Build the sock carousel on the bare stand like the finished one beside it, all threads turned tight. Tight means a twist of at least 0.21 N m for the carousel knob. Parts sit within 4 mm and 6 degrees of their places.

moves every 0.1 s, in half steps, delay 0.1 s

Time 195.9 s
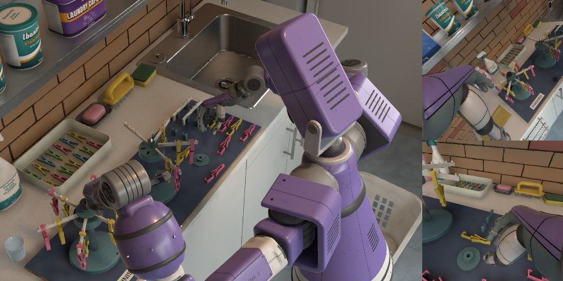C542 R502844637482590461412503548020t515529625i524564625m506564625r490540566e606790637 L450756471500600500562500422090t515506624i523401625m506401625r490460566e495764418

R533506516533502483500
R533506516533502483500
R535510517535502482500
R533514516533504483500
R531518515532504484500
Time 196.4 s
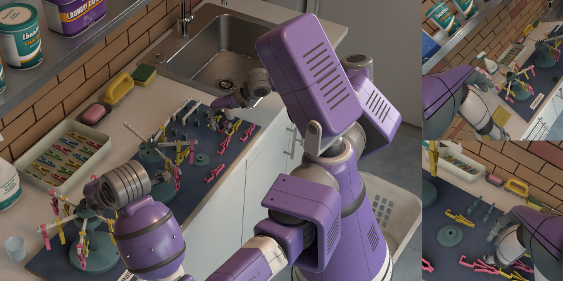C542 R511847642496599491414501551020t515529625i524564625m506564625r490540566e609787637 L450756471500600500562500422090t515506624i523401625m506401625r490460566e495764418

R519526509520502490500
R508532503
R503524500501500499500
hold
hold
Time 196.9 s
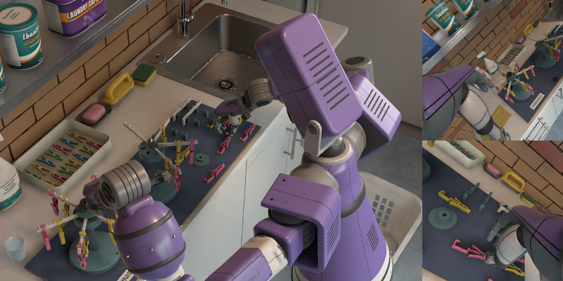C542 R514852644500600500414500552020t515529625i524564625m506564625r490540566e609789636 L450756471500600500562500422090t515506624i523401625m506401625r490460566e495764418

hold
R503518503500486500500
R507538507500476500500
R508546506500482500500e500500500
R504538502500492500500
R500522500
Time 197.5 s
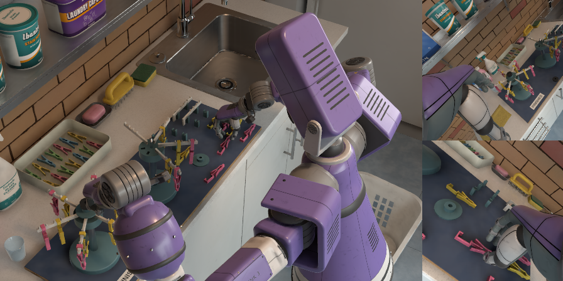C542 R515860645500600500409500541020t515529625i524564625m506564625r490540566e609789636 L450756471500600500562500422090t515506624i523401625m506401625r490460566e495764418

hold
hold
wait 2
Rt500506500i500496500m500495500
hold
Ri500496500m500495500
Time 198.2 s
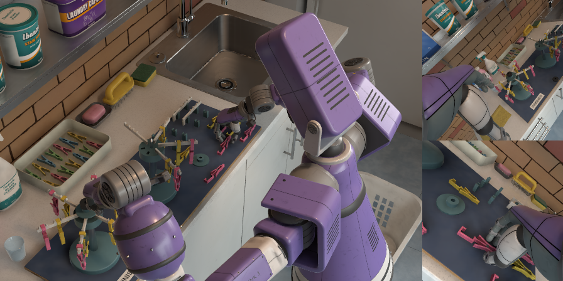C542 R515861645500600500409500541016t515532625i524562625m506562625r490540566e609789636 L450756471500600500562500422090t515506624i523401625m506401625r490460566e495764418

Rt500505500i500496500m500495500
Rt500505500i500496500m500495500
Rt500501500i500499500m500499500
Rt500507497i499498499m500498498
Rt501512495i499496498m499495497r500500497
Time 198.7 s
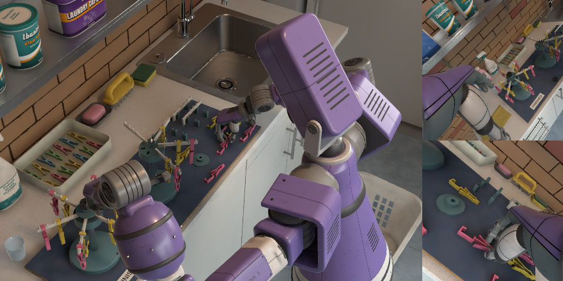C542 R515861645500600500409500541010t515534625i524559626m507558626r490540566e609789636 L450756471500600500562500422090t515506624i523401625m506401625r490460566e495764418

Rt501516494i499494497m499493496
Rt501514495r500500497
R500492500i499493498r500500497
R500478500
R500462500r500500497
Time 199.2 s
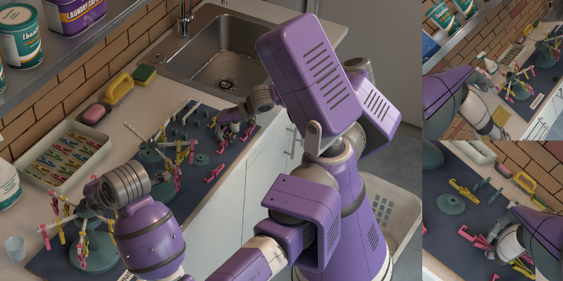C542 R515860644500600500409500541007t515537624i524559625m506558625r490540562e609789636 L450756471500600500562500422090t515506624i523401625m506401625r490460566e495764418

R500454500
R500458500r500501497
R500470500
R500480500
R500492500r500501498
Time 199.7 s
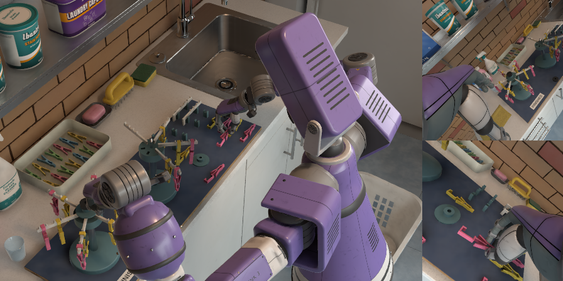C542 R515851644500600500409500541007t515536624i524559625m506558625r490541558e611785637 L450756471500600500562500422090t515506624i523401625m506401625r490460566e495764418

hold
hold
R490496495486500505500
R478492491473498512500
R472488488465498516500
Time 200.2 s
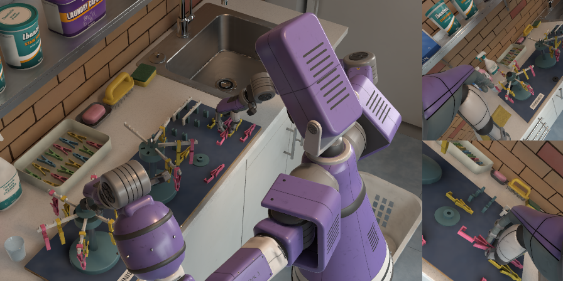C542 R514849644498600494409501541007t515536624i524559625m506558625r490542556e610785637 L450756471500600500562500422090t515506624i523401625m506401625r490460566e495764418

R474488489465498516500
R474488489465500516500
R472488488465500516500
R472490488463498515500
R472490488463498515500
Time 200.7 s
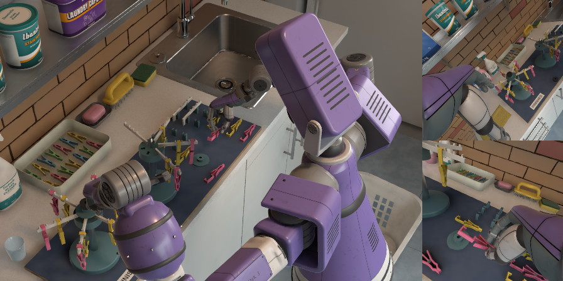C542 R506846639485592463408500539007t515536624i524559625m506558625r490542556e608788637 L450756471500600500562500422090t515506624i523401625m506401625r490460566e495764418

R472490488463498515500
R474492486465500516500
R472490485465500516500
R472492485465498516500
R471490486465498516500
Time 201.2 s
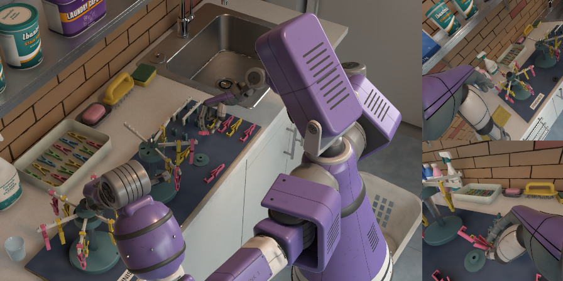C542 R498843635474572436407500538007t515536624i524559625m506558625r490542556e603796635 L450756471500600500562500422090t515506624i523401625m506401625r490460566e495764418

R471492486465500516500
R472492485464500514500
R472494485464498514500e467536484
R471492483464498514500
R469492485465498516500
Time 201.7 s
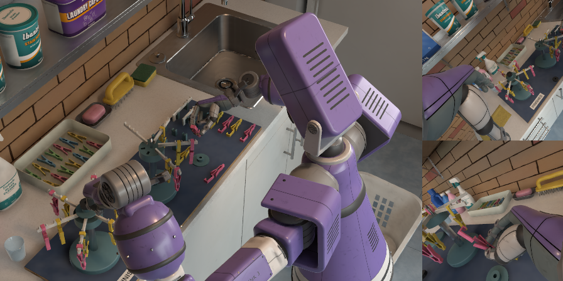C542 R491840630467545417407500537007t515536624i524559625m506558625r490542556e594806631 L450756471500600500562500422090t515506624i523401625m506401625r490460566e495764418

R472494485465500516500
R471494483465500516500
R471494483465498516500e455546466
R470494482464498514500e449548460
R466494477466498513500e448542458
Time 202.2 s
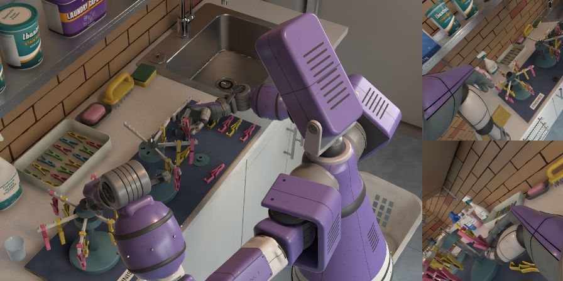C542 R484836626464515408407498536007t515536624i524559625m506558625r490542556e585815626 L450756471500600500562500422090t515506624i523401625m506401625r490460566e495764418

R460490474473500512500e448532461
R460494474483500508500e457524469
R468494480e471512480
R481498488
hold
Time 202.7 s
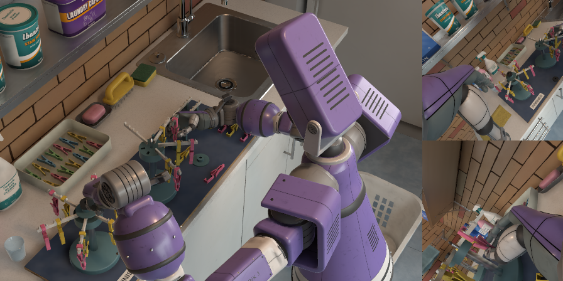C542 R474834620465493407407498536007t515536624i524559625m506558625r490542556e573823617 L450756471500600500562500422090t515506624i523401625m506401625r490460566e495764418

hold
hold
R493500504
R484500506500502500500
R480500508499502501500
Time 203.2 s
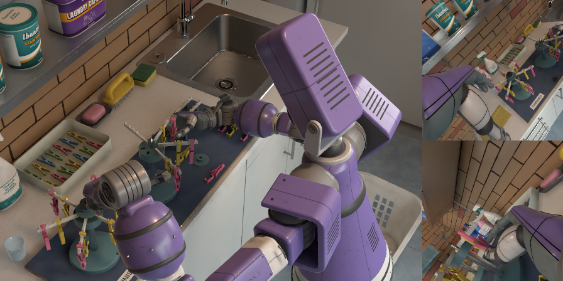C542 R473834620464493407407498536007t515536624i524559625m506558625r490542556e571822616 L450756471500600500562500422090t515506624i523401625m506401625r490460566e495764418

R481502506
R487506504
R494512503
R500510500
R500504500t501512496i498492497r500501500
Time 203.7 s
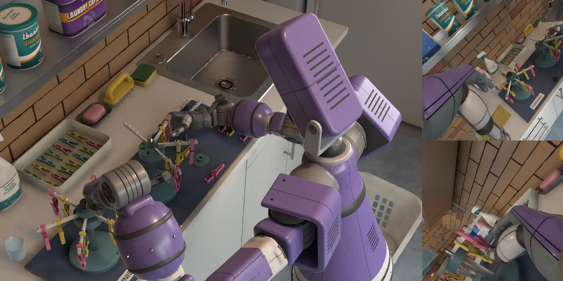C542 R469835621464492407407497536007t515536624i524559625m506558625r490542556e566821615 L450756471500600500562500422090t515506624i523401625m506401625r490460566e495764418

hold
hold
R500502500t501510497i499495498m500495498
Rt500503499i500498499m500498499
R500502500t500499500i500501500m500501500
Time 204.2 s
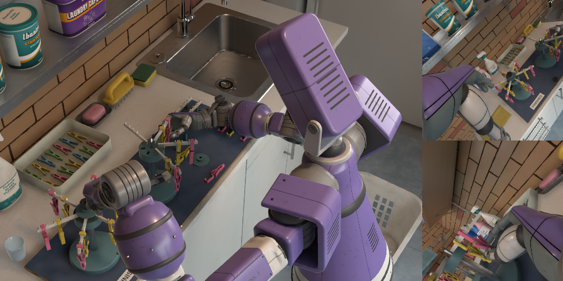C542 R469836621464492407407497537007t515536624i523559625m506558625r490543556e566821615 L450756471500600500562500422090t515506624i523401625m506401625r490460566e495764418

R500504500t500499500i500501500m500502500
Rt500499500i500502500m500502500
R500502503t500498500i500503500m500502500
R506502519t500494500i500506500m500506500r500499501
R514500533503500500500t500489500i500511500m500511500r500499505
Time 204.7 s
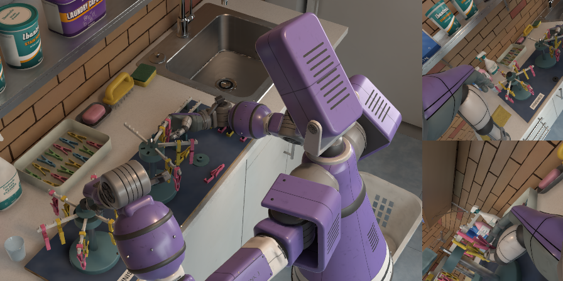C542 R469837622464492407407497537013t515533624i523562625m506561625r490543556e565821615 L450756471500600500562500422090t515506624i523401625m506401625r490460566e495764418

R515482540513494502500t500484500i501515500m500515500r500497506
R511464536522488504500t500482500i501518500m500517500r500498507
R506450527531486504500t500481500i500518500m500518500r500499505
R505446520534484504500t500481500i500518500m500518500
R505444517535484506500t500482500i500516500m500518500r500500502
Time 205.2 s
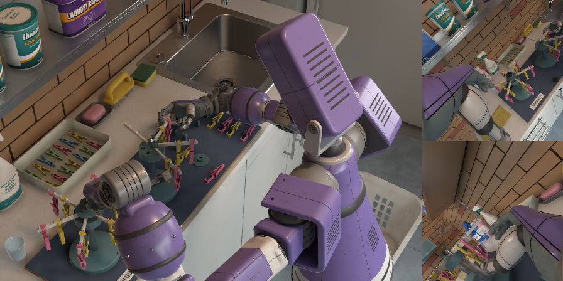C542 R473830630471508405405490528061t515509625i524586625m506584625r490540564e561811622 L450756471500600500562500422090t515506624i523401625m506401625r490460566e495764418

R504446516534484507500i500511500
R502450511534484504500
R501450507534484504500
R499458501534484504500
R496462496532484506500
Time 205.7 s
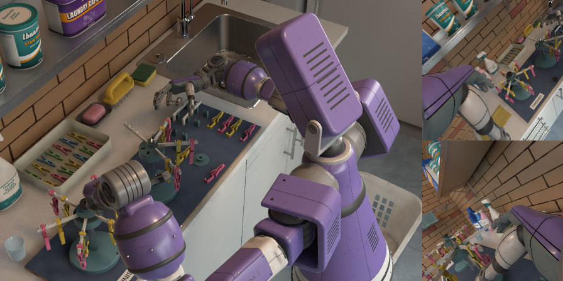C542 R474817633484536408403479509090t515494625i524599625m506599625r490540566e557799627 L450756471500600500562500422090t515506624i523401625m506401625r490460566e495764418

R493466487532484506500
R492470480532484506500
R491474473534484507500e502478511
R490480468532484506500e504482510
R487484463532484506500
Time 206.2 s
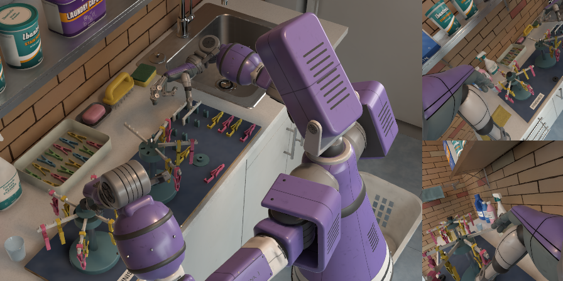C542 R472811629494561421404474488090t515494625i524599625m506599625r490540566e557793629 L450756471500600500562500422090t515506624i523401625m506401625r490460566e495764418

R483492455534484504500
R481490450534484507500
R482494448532484506500
R481498447532484506500
R481498447532486506500
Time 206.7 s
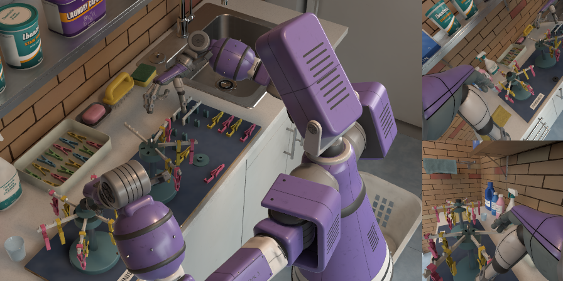C542 R468809618501582443409477466090t515494625i524599625m506599625r490540566e555791629 L450756471500600500562500422090t515506624i523401625m506401625r490460566e495764418

R481496444534486504500
R482496445534484504500
R482498445532484506500
R481498444534484507500
R482498445532484506500
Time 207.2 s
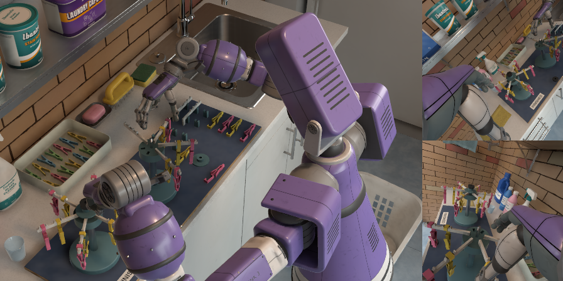C542 R464809605503595470415486449090t515494625i524599625m506599625r490540566e550788627 L450756471500600500562500422090t515506624i523401625m506401625r490460566e495764418

R483498443534484504500e474478489
R484504447532484506500
R484510450531486507500
R490522468520490504500
R496528487
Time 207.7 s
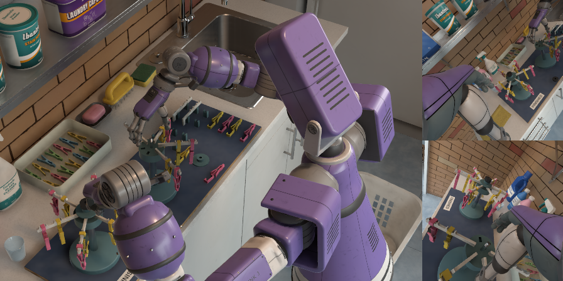C542 R459811592500600499424499435090t515494625i524599625m506599625r490540566e544785624 L450756471500600500562500422090t515506624i523401625m506401625r490460566e495765418

R501522499
R501508501500500500500
hold
hold
R500520500
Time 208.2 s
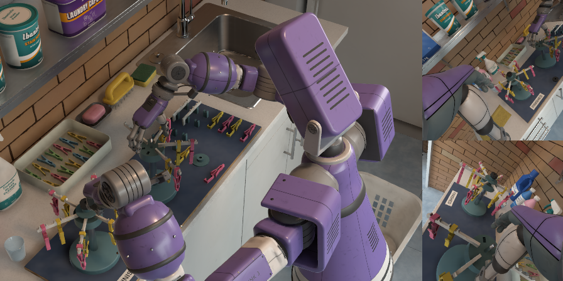C542 R459814591500600500424500434090t515494625i524599625m506599625r490540566e544787624 L450756471500600500562500422090t515506624i523401625m506401625r490460566e495765418

R499540501
R499546501
R500534500
R501520499
hold
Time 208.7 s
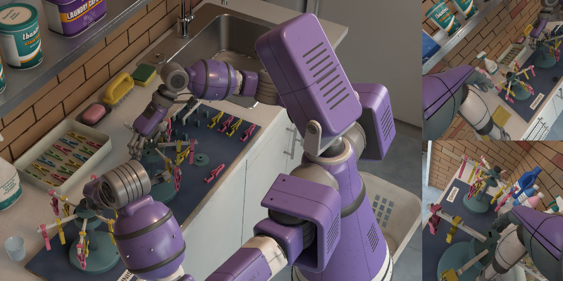C542 R459823592500600500424500434090t515494625i524599625m506599625r490540566e546791623 L450756471500600500562500422090t515506624i523401625m506401625r490460566e495765418

hold
hold
Rt500504500i500494500m500495500
hold
Rt500504500i500494500m500495500
Rt500504500i500494500m500495500
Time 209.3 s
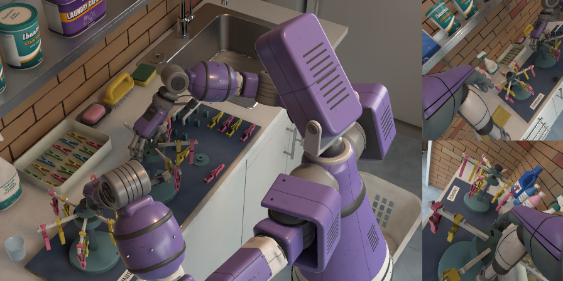C542 R459823591500600500424500434081t515498625i524593625m506595625r490540566e546791623 L450756471500600500562500422090t515506624i523401625m506401625r490460566e495765418

Rt500504500i500494500m500495500
Rt500504500i500494500m500495500
Rt500503500i500494500m500495500
Rt500503500i500499500m500495500
Rt500499500m500499500
Rt501516500i499491500m500493499r500500499
Rt502535496i499481499m500484497r500500497
Rt503549490i498474497m499477495
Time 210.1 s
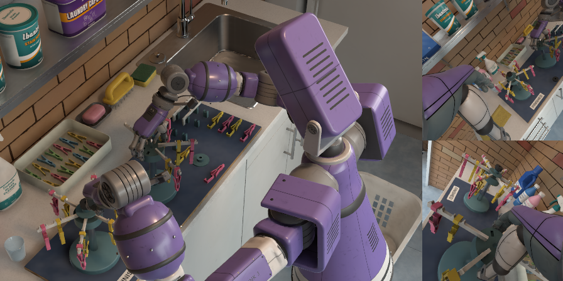C542 R459823591500600500424500434068t515504625i524587625m506588625r490540565e546791623 L450756471500600500562500422090t515506624i523401625m506401625r490460566e495765418

R500496500500504500500t503547490r500500497
R500488500500512500500t503548488i498473496m500476494r500500497
R499486501500522500500
R499486501500532503500r500500497
R500486500500536503500m499475494r500501497
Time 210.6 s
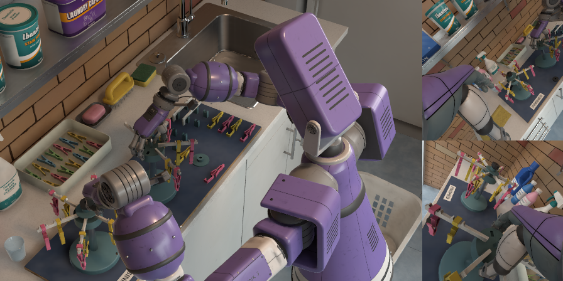C542 R459823592501600500418501443065t513506625i525586625m507587625r490540561e547791624 L450756471500600500562500422090t515506624i523401625m506401625r490460566e495765418

R501486499499538501500
R500486497500538500500e507488507
R500488497500538500500t506548488r500501498
R501488499500538500500
R501490499500538500500
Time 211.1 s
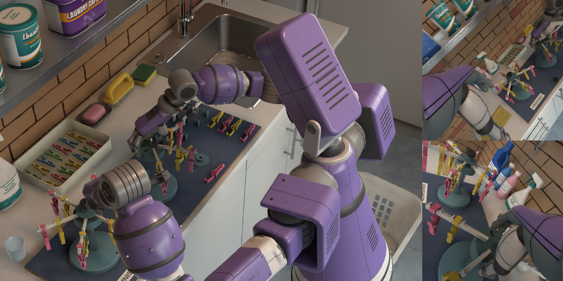C542 R459822592500600500404500474065t515506625i525586625m507586625r490542557e549791626 L450756471500600500562500422090t515506624i523401625m506401625r490460566e495764418

R501490499500538500500r500501499
R501490499500538500500
R501490499500538500500
R503490497500536500500
R502490496500538500500
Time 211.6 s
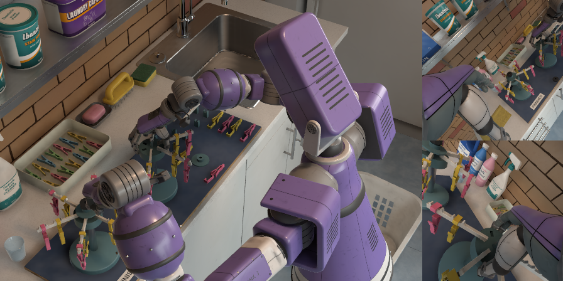C542 R459822592500600500400500508065t516506625i525586625m506586625r490543556e548792624 L450756471500600500562500422090t515506624i523401625m506401625r490460566e495764418

R501490499500538500500
R501494499500532500500
R501502499501518501500
R501504499500508500500
R503502500
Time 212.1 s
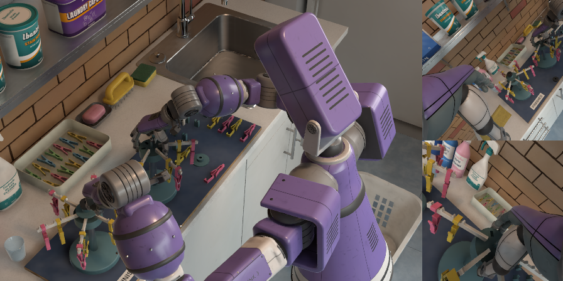C542 R459823591499600500406499533065t516506625i525586625m506586625r490543556e545793622 L450756471500600500562500422090t515506624i523401625m506401625r490460566e495764418

hold
hold
hold
Rt501530496i498484499m500485498
Rt500505500i500497500m500497500
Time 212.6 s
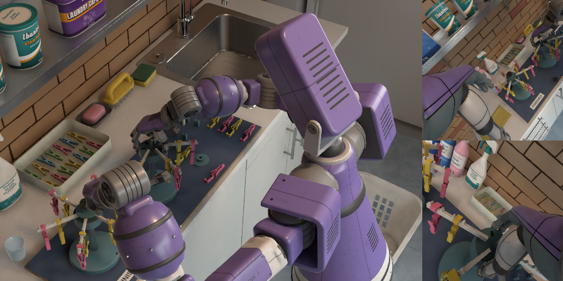C542 R459823591500600500406500533065t516506625i525586625m506586625r490543556e545793622 L450756471500600500562500422090t515506624i523401625m506401625r490460566e495764418

Rt500499500i500501500m500501500
Rt500499500i500501500m500501500
Rt500499500i500501500m500501500
Rt500498500i500502500m500502500
Rt500493499i499507500m500507500r500499503
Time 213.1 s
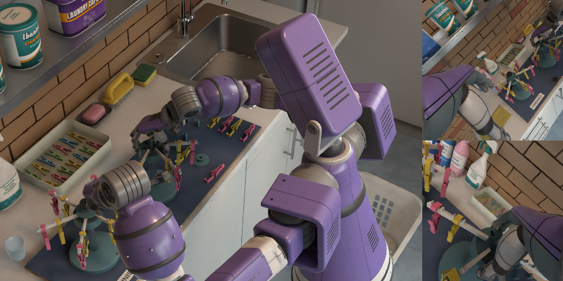C542 R459823591500600500406500533072t516503625i525589625m507590625r490543556e545793622 L450756471500600500562500422090t515506624i523401625m506401625r490460566e495765418

Rt500490499i499511500m500513500r500498506
R500498500t499492500i499511500r500498508
Ri500504500m500504500
Ri500499500m500499500r500500504
Rt500501500
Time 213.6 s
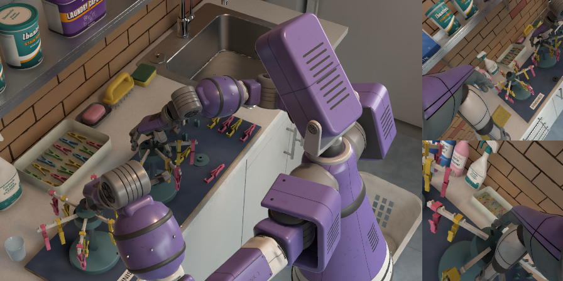C542 R459823591500600500406500533092t515493624i524599626m507600625r490541565e545793622 L450756471500600500562500422090t515506624i523401625m506401625r490460566e495765418

Rr500500502
R500498500m500499500
R500490500
R500468500
R500452500
R500450500e490468501
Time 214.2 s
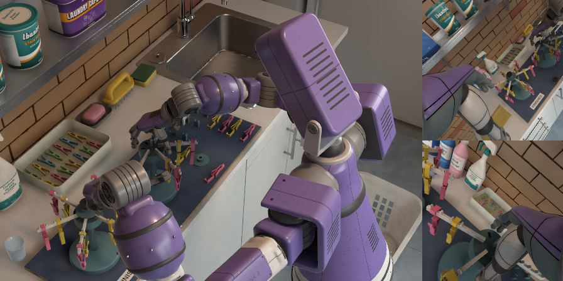C542 R459818591500600500406500533091t515494624i524599625m507599625r490540566e544790622 L450756471500600500562500422090t515506624i523401625m506401625r490460566e495764418

R500462500
R500480500
hold
hold
hold
R508488523500502500500t500505500i500496500m500496500
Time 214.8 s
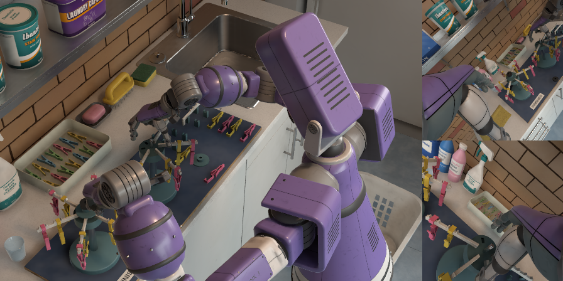C542 R459813591500600500406500533091t515494624i524599625m507599625r490540566e543787622 L450756471500600500562500422090t515506624i523401625m506401625r490460566e495764418

R515478549500504500500t500510500i500490500m500490500
R524470579500506500500t500512500i500488500m500488500
R529468593500506500500t500511500i500489500m500488500
R531478605500506500500t500511500i500489500m500488500
R532494606500506500500t500511500i500488500m500488500
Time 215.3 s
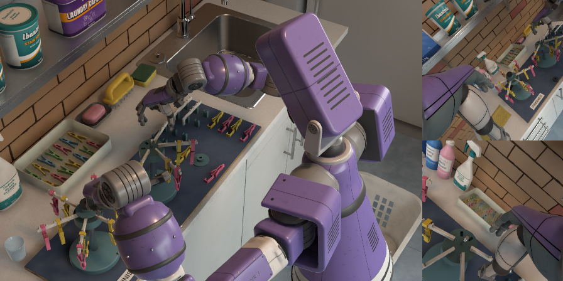C542 R464807608500600500407500537063t515507625i524585626m507586625r490540566e553784630 L450756471500600500562500422090t515506624i523401625m506401625r490460566e495764418

R531520602500506500500t500510500i500488500m500488500e557502529
R530540600500508500500t500510500i500488500m500488500e558508525
R530556597501508499500t500509500i500488500m500488500e556514519
R527558592503506500500t500510500i500494500m500494500
R526562590501506501500t500506500
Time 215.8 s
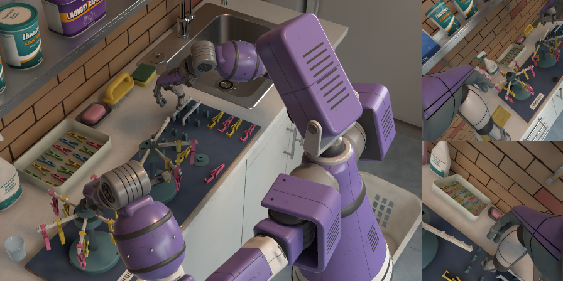C542 R472815635500600500410500543029t515523625i524566626m507567626r490540566e568786636 L450756471500600500562500422090t515506624i523401625m506401625r490460566e495764418

R528562589500506500500t501510497i499493498m500494498r500500499
R528560589500506500500t500501500i500498500m500497500r500499500
R527562592500506500500t500506499i499497499m500497499r500500499
R526560587501506501500t501516495i499493498m499493497r500500498
R528562589501506501500t500499500i500501500m500501500r500500501
